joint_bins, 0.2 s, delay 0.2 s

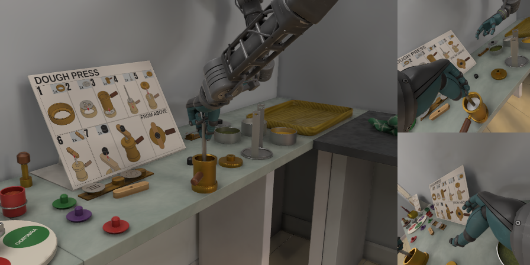R joints -54 47 -48 109 67 60 21, 88 -155 940, 56 70 -44, 78 -63 0, 80, tips 15 -1 124, 24 94 125, 7 94 125, -10 40 66. L joints 31 71 -92 116 118 -17 -81, 221 168 911, -12 -25 -96, -24 95 -21, 0, tips 13 -39 124, 23 -46 123, 7 -57 126, -10 -43 56. Torso joints 556. Base. Camera 530 1165 1215, -27 -92 -28, -96 28 1

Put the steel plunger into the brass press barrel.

128 128 128 128 128 128 128 213 128 128 128 128 128 128 128 128 128 128 128 128 125 126 130 124 131 128 123 0 128 128 128 128 128 128 128 128 128 128 128 128 128 128 128 128
